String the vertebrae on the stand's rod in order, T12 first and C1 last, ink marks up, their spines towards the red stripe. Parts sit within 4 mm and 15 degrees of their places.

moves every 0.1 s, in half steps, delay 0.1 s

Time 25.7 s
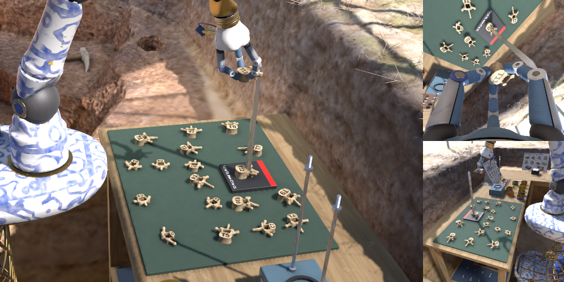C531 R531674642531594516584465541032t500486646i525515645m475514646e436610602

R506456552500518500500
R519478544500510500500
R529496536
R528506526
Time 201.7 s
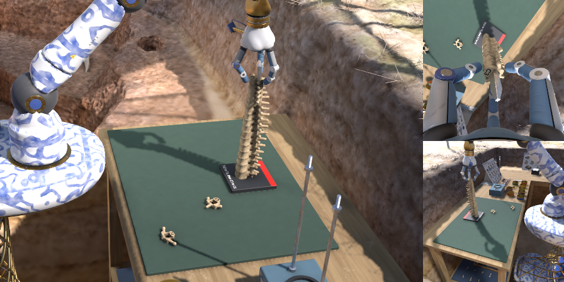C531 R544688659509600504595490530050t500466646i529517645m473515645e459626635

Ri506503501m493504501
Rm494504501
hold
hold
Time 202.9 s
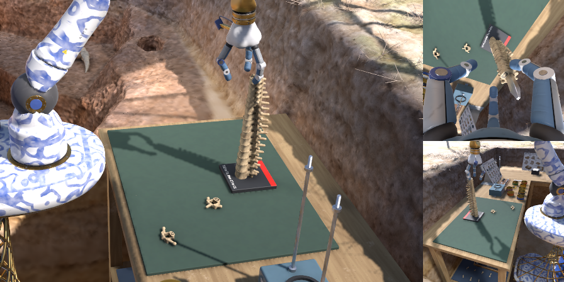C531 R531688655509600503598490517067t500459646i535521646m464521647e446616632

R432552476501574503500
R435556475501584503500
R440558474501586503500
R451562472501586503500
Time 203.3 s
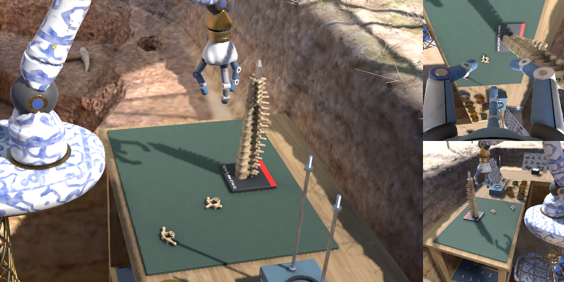C531 R516700650508600498591492459067t500459646i535521646m464521647e436611631

R461566469501584503500
R469568467501584503500
R472570467502584501500
R479570467502584501500
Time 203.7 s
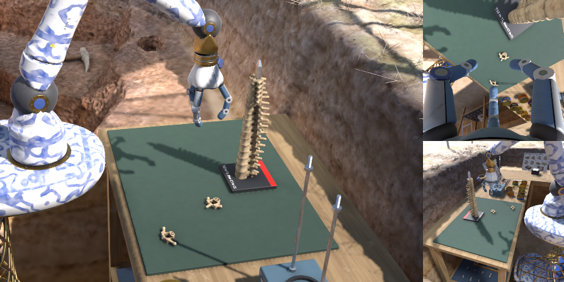C531 R509715642504600496548494412067t500459646i535521646m464521647e436612632

R485570466502582501500
R499572463502582501500
R514572461502584501500
R528570461501586498500
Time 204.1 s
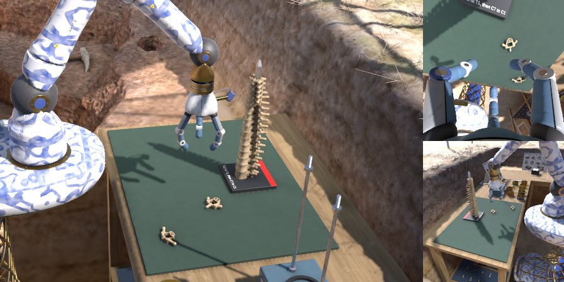C531 R508729635500600496495496400067t500459646i535521646m464521647e442615635

R536566464501582498500
R541566465501572498500
R542568466501558498500
R532564474501536498500
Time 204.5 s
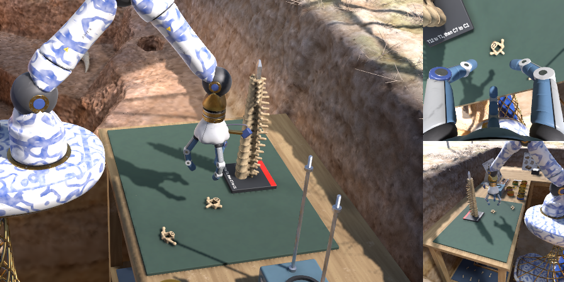C531 R516745627498600497440497420067t500459646i535521646m464521647e455624639

R517556485499518497500
R507540493
R501526498
R500514500
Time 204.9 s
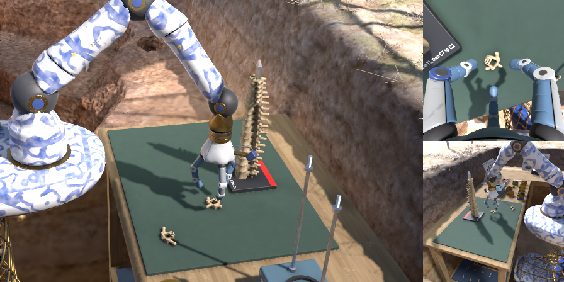C531 R519756624499600497430497428067t500459646i535521646m464521647e464633639

hold
hold
hold
R500514500t500505500i496498500m504497500
R500530500
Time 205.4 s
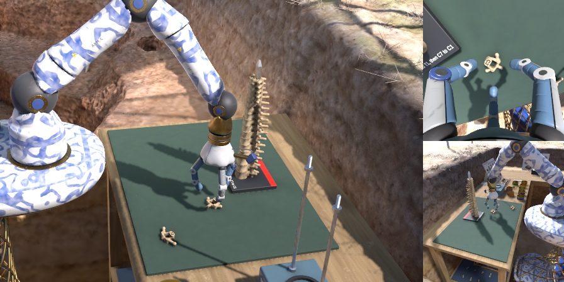C531 R519757624499600497431498428066t500459646i535521646m464521647e466634639

R500538500i496498500m505497500
R500536500t500505500i496498500m505498500
R500528500i496497500m505498500
R500518500t500504500i496497500m505497500
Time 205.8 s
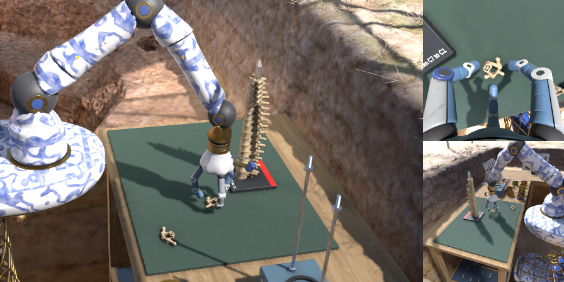C531 R519765624499600497431497428054t500465646i531518646m470518647e469639639

R500510500t500504500i496498500m505497500
Rt500504500i496498500m505497500
Rt500504500i496498500m505497500
Rt500504500i496498500m505497500
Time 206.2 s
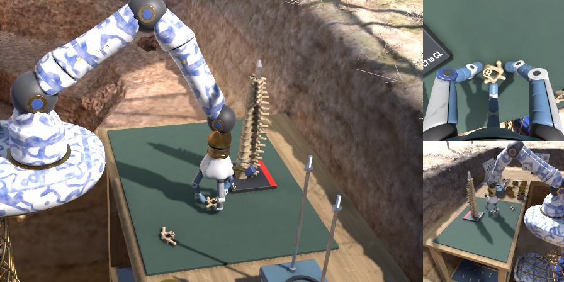C531 R519767624499600498431498428043t500470646i526515646m475514647e470640639

Rt500504500i496498500m505497500
Rt500502499i497498499m503498498
Rt500506498i492495497m509495496
Rt500510496i486492494m514492493
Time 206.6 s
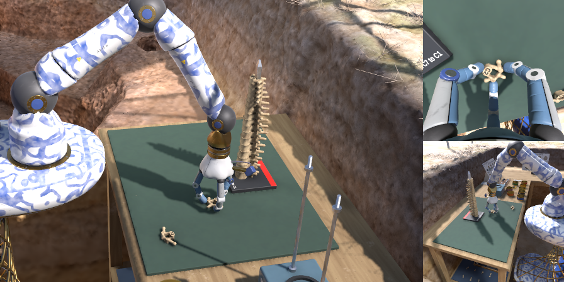C531 R519767624499600498431498428039t500472646i525514647m478513647e470640639

Rt500512496i485492493m516491493
Rm515492493
R500496500
R500480500
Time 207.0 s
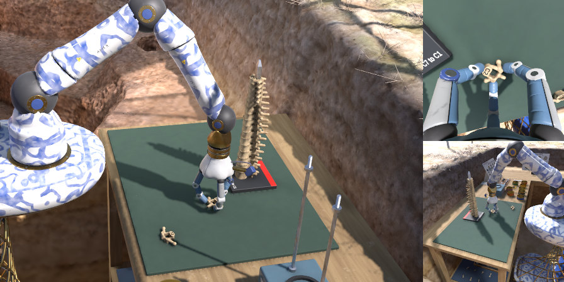C531 R519767624499600498431498428037t500473646i524514646m478512646e470640639

R498458499
R494428498500492500500
R489402498500480500500
R483388496499456502500
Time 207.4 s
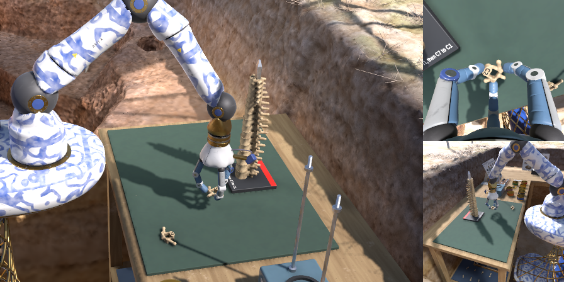C531 R519755624500600497434498425037t500473646i524514646m478512646e465634639

R482382495498432503500
R487384498498418503500
R494388506498410503500
R504390515496406502500
